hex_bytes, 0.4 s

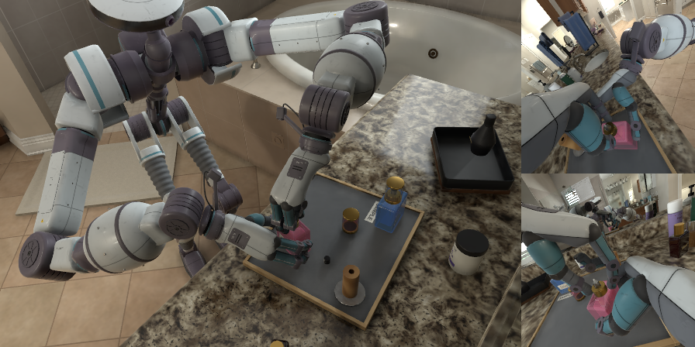R -8 750 569, 65 60 46, 58 0 -82, 67, tips 22 13 153, 30 100 154, 6 101 154. L -4 697 570, -1 100 -1, 51 2 86, 17, tips 18 -32 153, 26 -82 155, 9 -55 88. Camera 809, -7 69 72, 99 10 0

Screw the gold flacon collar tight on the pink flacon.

7FF8007FF80080080090C8008008008008008008008008008017FE800800800800FFF7EC70A7CC81C8F67CA800800800
